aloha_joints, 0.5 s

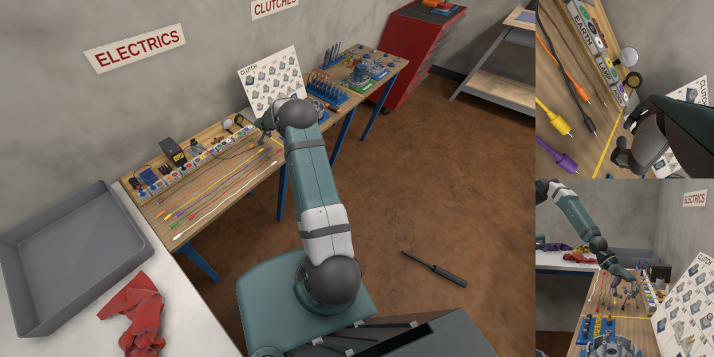R joints 6 59 76 0 -38, 787 -84 904, 20 -39 -90, 92 39 4, 8, tips 17 31 106, 18 63 108, 6 43 74. Torso joints 687. Base. Camera 10 151 1629, 56 -18 -81, -30 -95 0
[0.104, 1.024, 1.319, -0.002, -0.655, 0.08, 0.017, 0.031, 0.106, 0.018, 0.063, 0.108, 0.006, 0.043, 0.074, 0.687, 0.000, 0.000, 0.000]

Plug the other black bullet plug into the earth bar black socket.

[0.074, 1.069, 1.346, -0.027, -0.536, 0.08, 0.017, 0.031, 0.106, 0.018, 0.063, 0.108, 0.006, 0.043, 0.074, 0.687, 0.000, 0.000, 0.000]
